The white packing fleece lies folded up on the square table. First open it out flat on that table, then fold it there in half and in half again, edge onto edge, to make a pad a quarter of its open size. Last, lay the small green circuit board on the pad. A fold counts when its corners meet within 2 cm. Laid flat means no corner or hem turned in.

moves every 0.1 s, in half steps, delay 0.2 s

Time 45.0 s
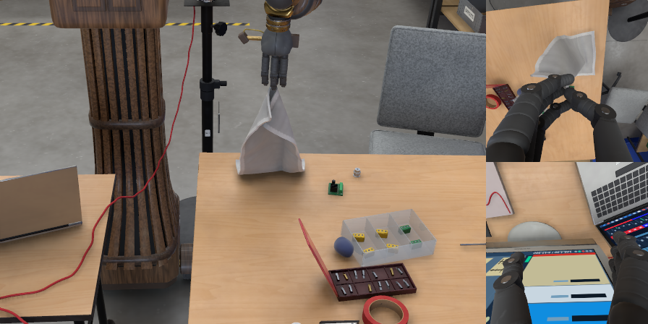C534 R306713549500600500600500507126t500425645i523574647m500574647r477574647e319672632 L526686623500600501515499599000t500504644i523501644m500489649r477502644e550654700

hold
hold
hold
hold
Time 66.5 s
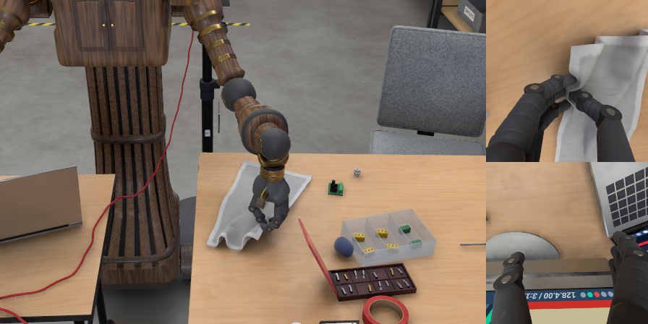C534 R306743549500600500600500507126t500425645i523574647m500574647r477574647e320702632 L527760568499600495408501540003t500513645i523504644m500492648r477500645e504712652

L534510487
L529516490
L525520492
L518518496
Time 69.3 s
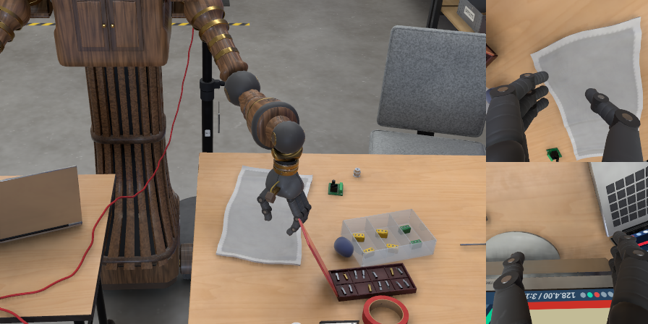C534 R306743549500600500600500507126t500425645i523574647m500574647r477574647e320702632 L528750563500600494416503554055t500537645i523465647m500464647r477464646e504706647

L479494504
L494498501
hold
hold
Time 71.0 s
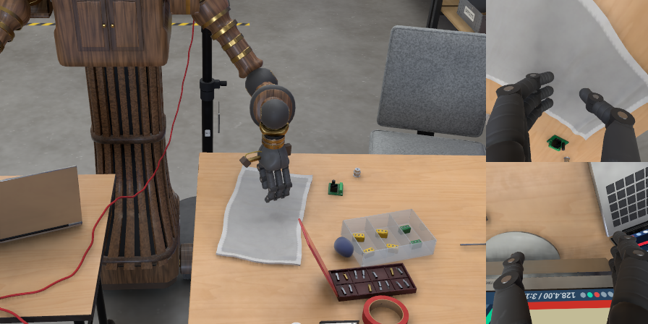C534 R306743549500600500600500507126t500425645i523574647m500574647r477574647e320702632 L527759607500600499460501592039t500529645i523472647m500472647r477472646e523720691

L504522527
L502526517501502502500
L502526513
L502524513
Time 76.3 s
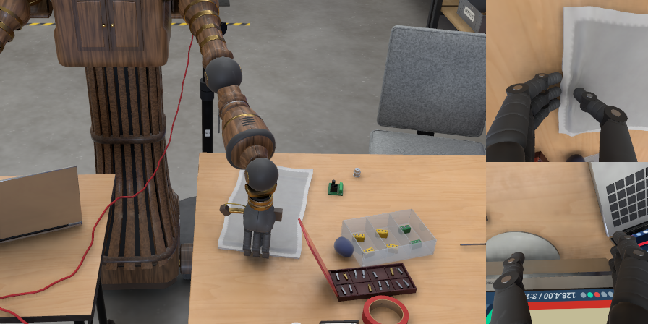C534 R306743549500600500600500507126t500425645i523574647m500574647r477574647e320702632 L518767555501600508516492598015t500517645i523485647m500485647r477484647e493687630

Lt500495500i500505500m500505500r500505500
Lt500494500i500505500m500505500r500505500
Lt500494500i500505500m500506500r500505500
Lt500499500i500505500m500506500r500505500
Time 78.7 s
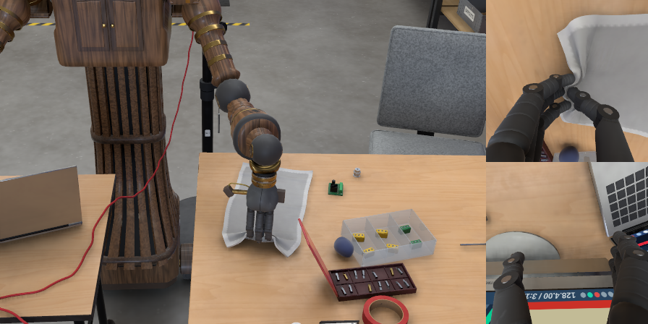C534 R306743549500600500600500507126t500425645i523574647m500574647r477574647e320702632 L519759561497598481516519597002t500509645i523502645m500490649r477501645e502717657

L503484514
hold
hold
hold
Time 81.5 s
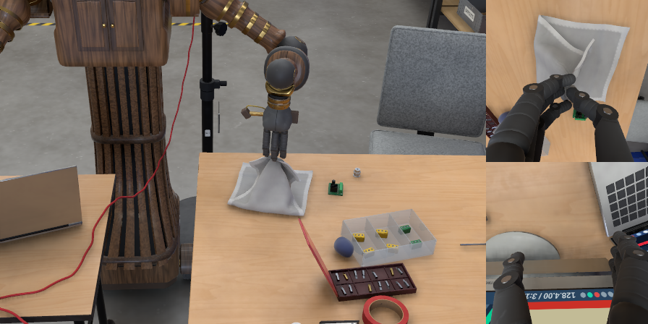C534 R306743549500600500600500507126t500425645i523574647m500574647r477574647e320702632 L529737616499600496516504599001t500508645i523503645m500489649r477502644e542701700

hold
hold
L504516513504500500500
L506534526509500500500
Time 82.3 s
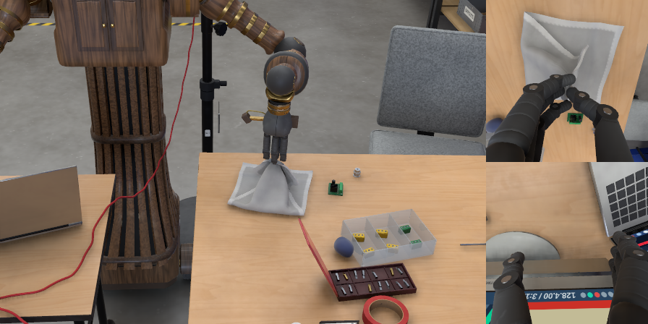C534 R306743549500600500600500507126t500425645i523574647m500574647r477574647e320702632 L530744622500600503516497599001t500508645i523503645m500489649r477502644e541702704

L506538535509500500500
L506534535509500500500
L506532535506500499500
L505530533504500498500
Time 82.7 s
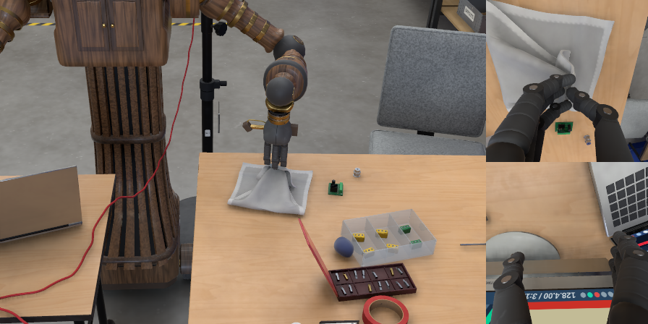C534 R306743549500600500600500507126t500425645i523574647m500574647r477574647e320702632 L531754630501599510516490598001t500508645i523503645m500489649r477502644e541702709

L504526530
L504524525
L504524522
L504520521498500501500
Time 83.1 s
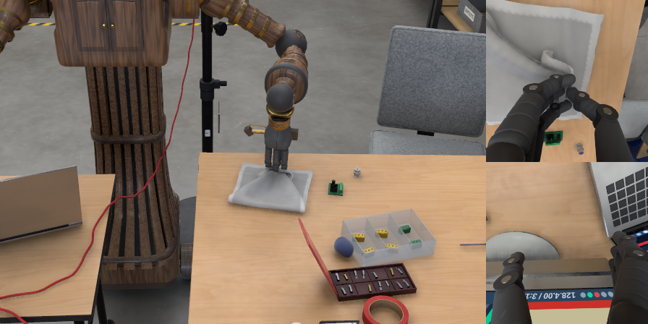C534 R306743549500600500600500507126t500425645i523574647m500574647r477574647e320702632 L532760637502599513516487598001t500508645i523503645m500489649r477502644e543699714

L502512513
hold
hold
hold
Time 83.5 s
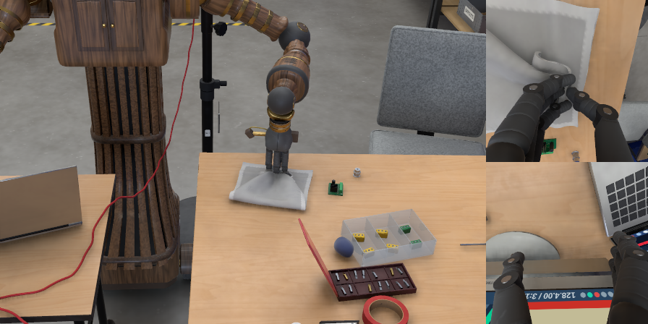C534 R306743549500600500600500507126t500425645i523574647m500574647r477574647e320702632 L533764640502599512516488598001t500508645i523503645m500489649r477502644e545695717

L500480500503500501500
L499460498504500500500
L498448496504500498500
L497446495504500498500
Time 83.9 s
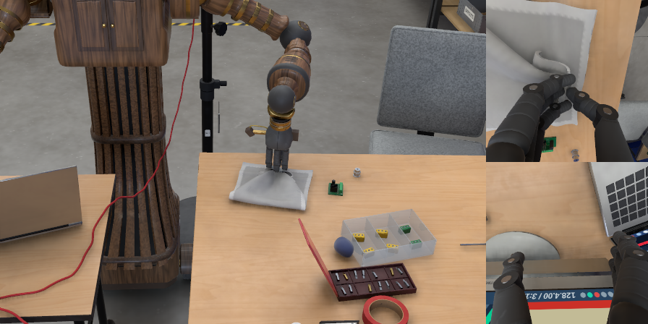C534 R306743549500600500600500507126t500425645i523574647m500574647r477574647e320702632 L533760640502599514516486598001t500508645i523503645m500489649r477502644e547693716

L500446491504500500500
L499448489504500500500
L499452489
L497458490
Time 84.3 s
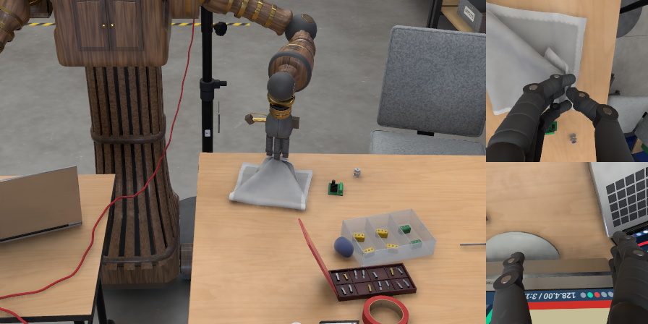C534 R306743549500600500600500507126t500425645i523574647m500574647r477574647e320702632 L532748638502599516516484597001t500508645i523503645m500489649r477502644e549687712

L499476494502500499500
L499492498
hold
hold
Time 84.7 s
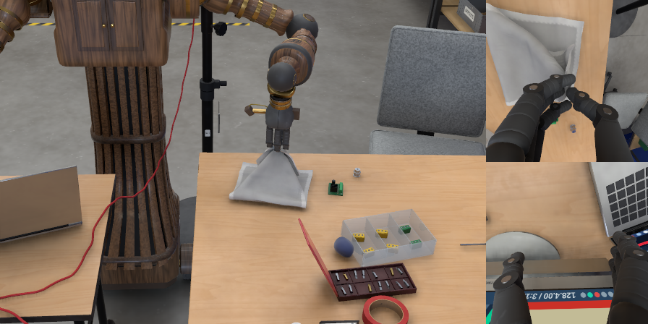C534 R306743549500600500600500507126t500425645i523574647m500574647r477574647e320702632 L532742636503598517516483597001t500508645i523503645m500489649r477502644e550687710

hold
hold
hold
hold
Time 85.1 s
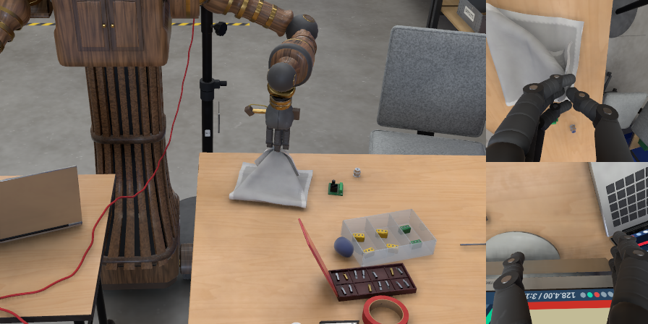C534 R306743549500600500600500507126t500425645i523574647m500574647r477574647e320702632 L532742636503598517516482597001t500508645i523503645m500489649r477502644e550687710

hold
hold
hold
hold
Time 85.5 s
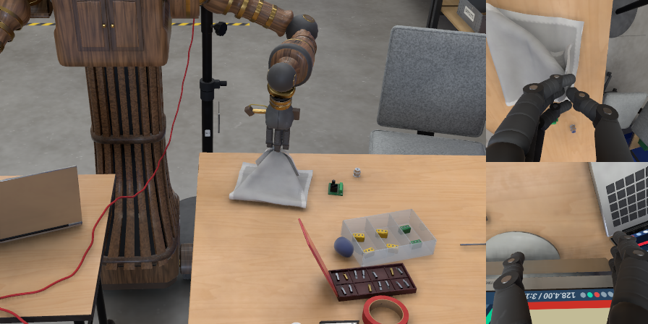C534 R306743549500600500600500507126t500425645i523574647m500574647r477574647e320702632 L532742636503598517516482597001t500508645i523503645m500489649r477502644e550687710

hold
hold
L502498504
L504496516509500500500
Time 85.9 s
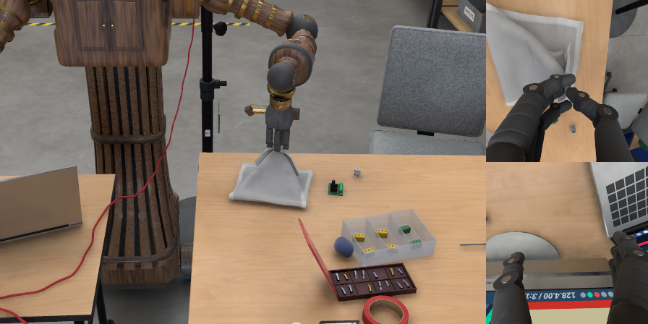C534 R306743549500600500600500507126t500425645i523574647m500574647r477574647e320702632 L532742636503598517516482597001t500508645i523503645m500489649r477502644e550687710

L505494529515500499500
L505494533519500497500
L504492531516500496500
L503494519510500497500
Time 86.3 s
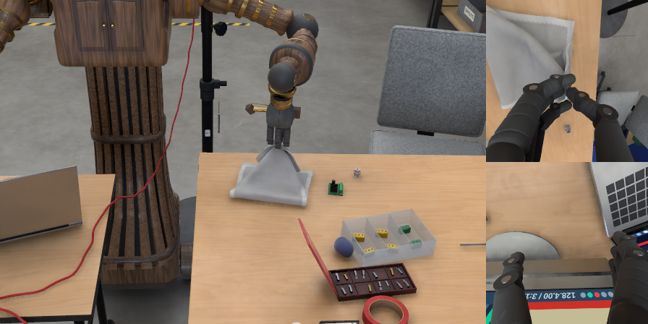C534 R306743549500600500600500507126t500425645i523574647m500574647r477574647e320702632 L533741642504596527516473595001t500508645i523503645m500489649r477502644e550687710

L502498508
hold
hold
hold
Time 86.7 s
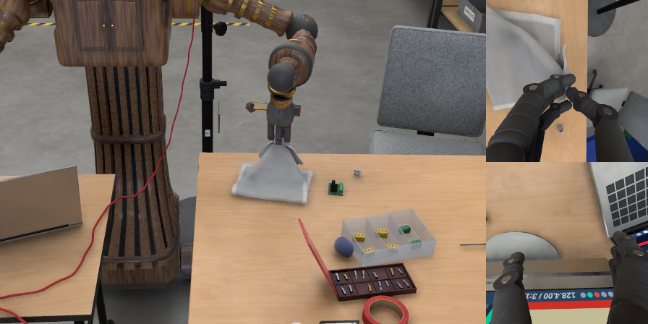C534 R306743549500600500600500507126t500425645i523574647m500574647r477574647e320702632 L534741644505595531515469594001t500508644i523503645m500489649r477502644e550687710

hold
L496516504498500501500
L493534508496500500500
L496540509494500501500
L502538508494500501500
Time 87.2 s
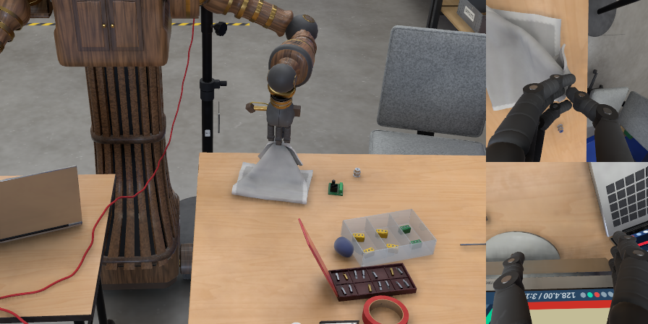C534 R306743549500600500600500507126t500425645i523574647m500574647r477574647e320702632 L533743645505595530515470594001t500508644i523503645m500489649r477502644e549688712

L511536504494500501500
L518534500494500501500
L515534499494500501500
L510534497492500502500
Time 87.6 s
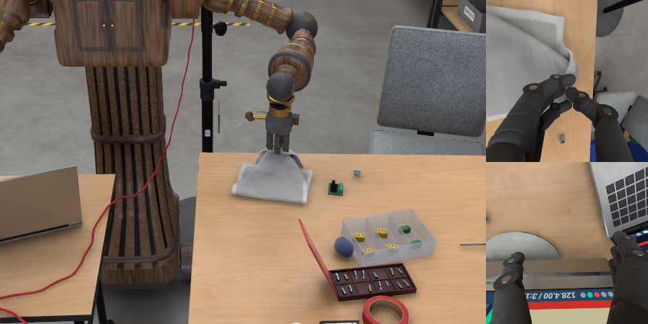C534 R306743549500600500600500507126t500425645i523574647m500574647r477574647e320702632 L534752646504597525516474595001t500508644i523503645m500489649r477502644e550686715

L504534498490500503500
L500532500490500503500
L497530499489500501500
L495526498489500501500
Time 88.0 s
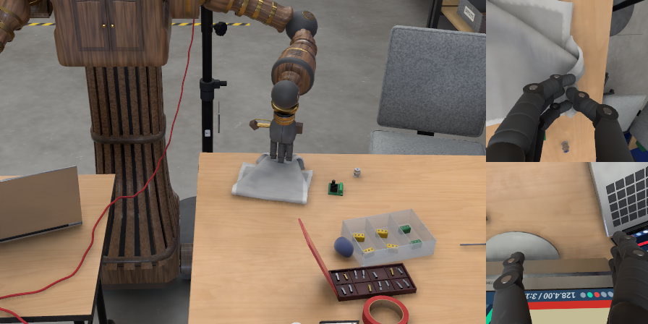C534 R306743549500600500600500507126t500425645i523574647m500574647r477574647e320702632 L536760645503598520516480597001t500507644i523503645m500489649r477502644e550686717

L495516498
hold
hold
hold
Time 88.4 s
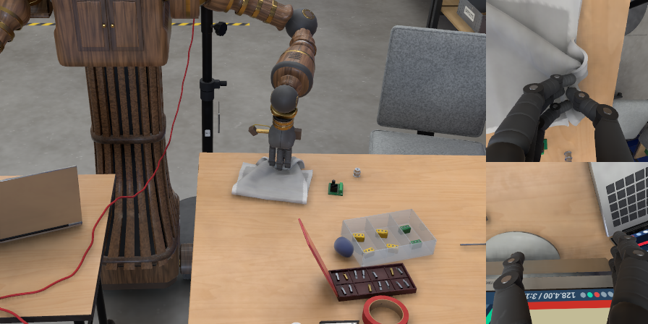C534 R306743549500600500600500507126t500425645i523574647m500574647r477574647e320702632 L535764645502599514516486598000t500507644i523503644m500489649r477502644e549686718

L500476500504500500500
L499452498510500497500
L496438493512500496500
L492432488511500499500
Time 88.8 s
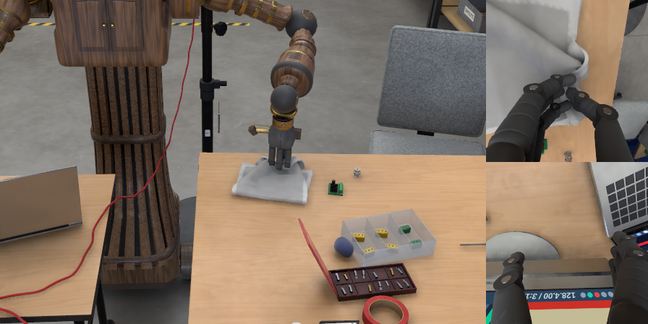C534 R306743549500600500600500507126t500425645i523574647m500574647r477574647e320702632 L535761645502599516516484597001t500507644i523503644m500489649r477502644e550684717

L489426479
L489424470
L489426461496500500500
L487430453489500501500
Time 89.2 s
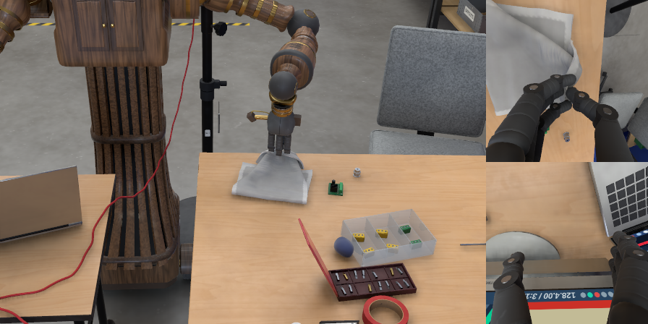C534 R306743549500600500600500507126t500425645i523574647m500574647r477574647e320702632 L533746641503598522516478596000t500507644i523503644m500489649r477502644e550685711

L487438446484500504500
L486446440479500504500
L486460436475500504500
L488476436473500504500
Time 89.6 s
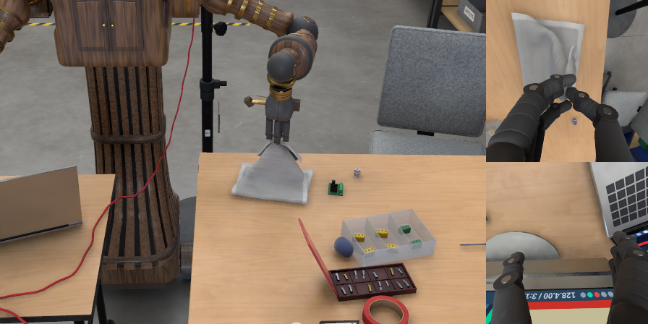C534 R306743549500600500600500507126t500425645i523574647m500574647r477574647e320702632 L531731630502599513516487598001t500507644i523503644m500489649r477502644e549689704

L492504448479500504500
L493530463486500503500
L497544481
L500544496
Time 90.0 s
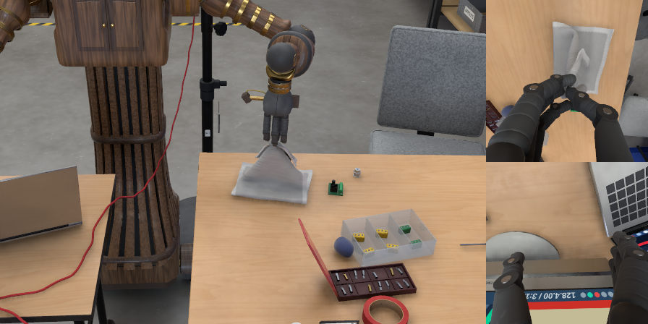C534 R306743549500600500600500507126t500425645i523574647m500574647r477574647e320702632 L528729617499600496516504599000t500507644i523503644m500489649r477502644e545696700

L499526503
L499508503
hold
L500498500502500499500
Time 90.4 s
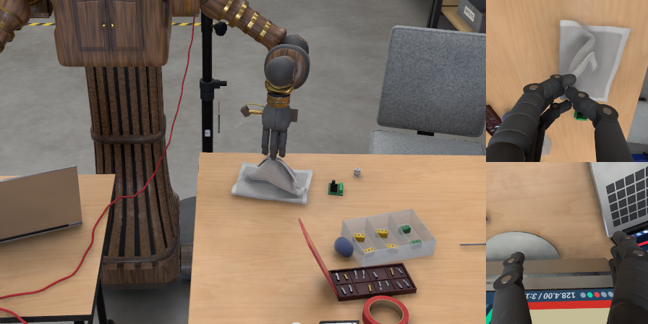C534 R306743549500600500600500507126t500425645i523574647m500574647r477574647e320702632 L528736615498600494516506599000t500507644i523503644m500489649r477502644e543699701

hold
hold
hold
hold
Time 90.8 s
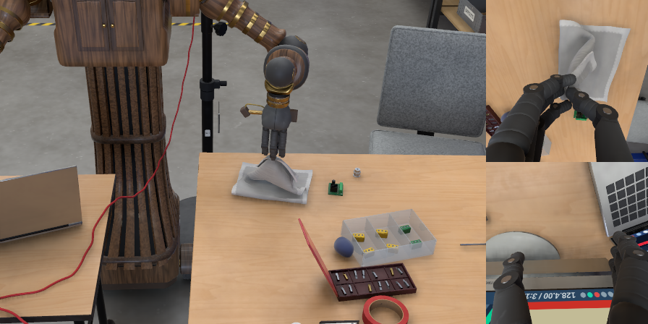C534 R306743549500600500600500507126t500425645i523574647m500574647r477574647e320702632 L528736615499600495516505599000t500507644i523503644m500489649r477502644e542700700

hold
L500500500
L499496498498500501500
L499478494496500500500
L500458487491500500500
L497448477487500502500
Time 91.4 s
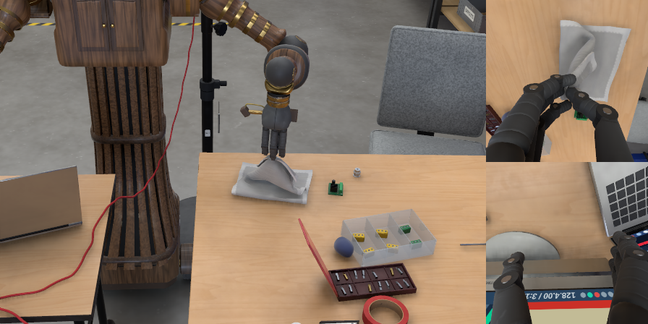C534 R306743549500600500600500507126t500425645i523574647m500574647r477574647e320702632 L528734615499600494516506598000t500507644i523503644m500489649r477502644e543699700

L495452467486500503500
L492468453482500504500
L490488440479500504500
L490504436479500504500
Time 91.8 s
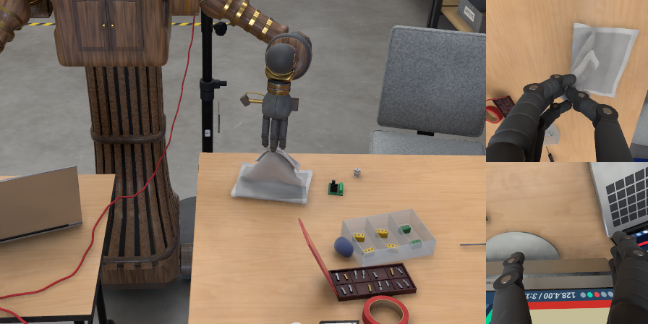C534 R306743549500600500600500507126t500425645i523574647m500574647r477574647e320702632 L527725607497598483516518597000t500507644i523503644m500489649r477502644e544697696

L489514438481500503500
L489522443483500502500
L492530448487500502500
L492534453492500502500
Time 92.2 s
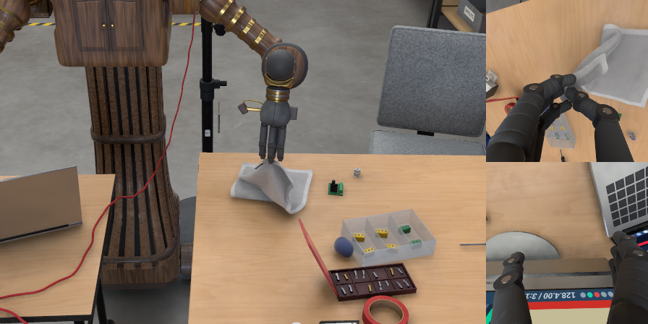C534 R306743549500600500600500507126t500425645i523574647m500574647r477574647e320702632 L525727593494595469515531594000t500507644i523503644m500489649r477502644e536706689

L491536455494500501500
L493530459493500499500
L495524467
L496512484497500499500
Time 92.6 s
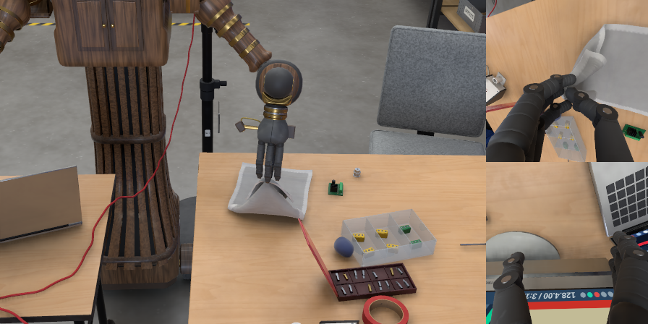C534 R306743549500600500600500507126t500425645i523574647m500574647r477574647e320702632 L523735583493593465515536592000t500507644i523503644m500489649r477502644e526714682

hold
hold
hold
L500500500
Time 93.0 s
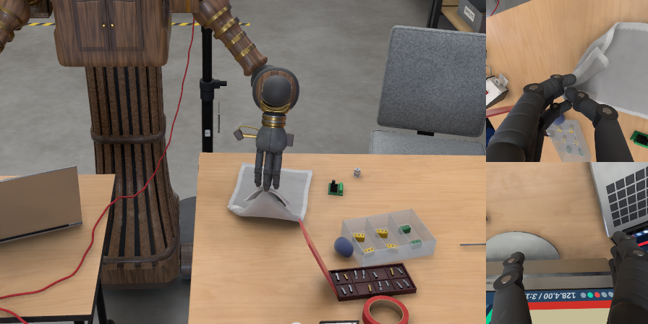C534 R306743549500600500600500507126t500425645i523574647m500574647r477574647e320702632 L523736581494593464515537592000t500507644i523503644m500489649r477502644e524715681

hold
hold
hold
hold
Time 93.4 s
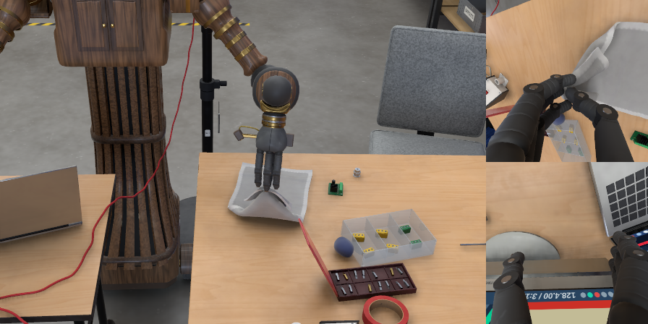C534 R306743549500600500600500507126t500425645i523574647m500574647r477574647e320702632 L523737581494593464515537592000t500507644i523503644m500489649r477502644e524716681

hold
hold
hold
hold
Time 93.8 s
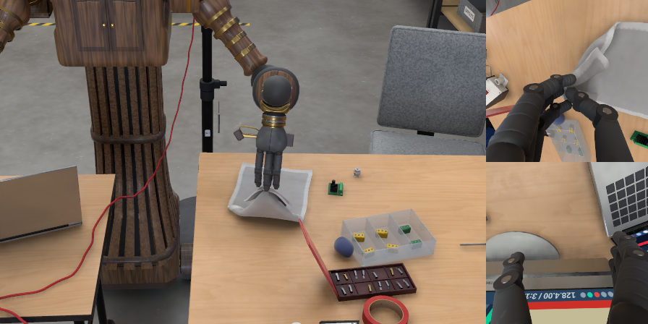C534 R306743549500600500600500507126t500425645i523574647m500574647r477574647e320702632 L523737581494593463515537592000t500507644i523503644m500489649r477502644e524716681

L502488521503500501500
L506476544506500499500
L511470562510498497500
L510470573515500499500
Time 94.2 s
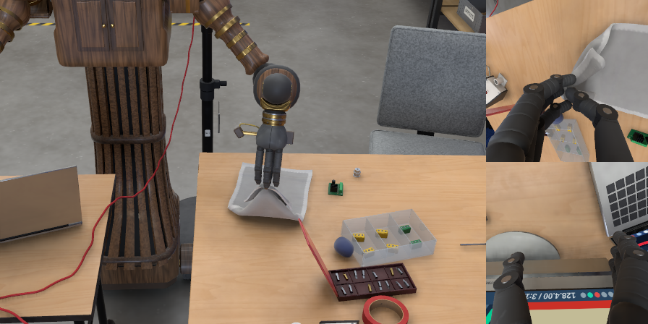C534 R306743549500600500600500507126t500425645i523574647m500574647r477574647e320702632 L523734585494594465516535592000t500507644i523503644m500489649r477502644e528713684

L510480578521500498500
L512494579525500496500
L512508579527500496500
L512516577529500495500
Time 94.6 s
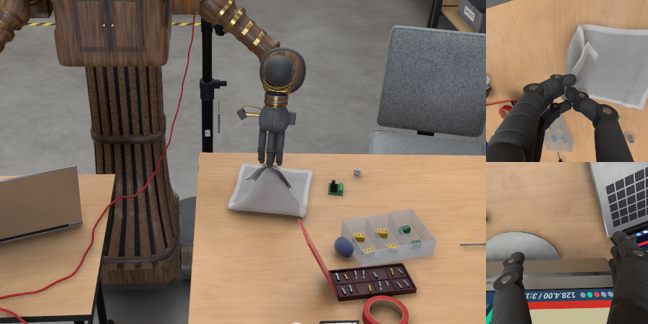C534 R306743549500600500600500507126t500425645i523574647m500574647r477574647e320702632 L526730602496598479516521596000t500507644i523503644m500489649r477502644e538704693

L510524573528500497500
L510528569526500498500
L509530563523500497500
L507532555521500496500
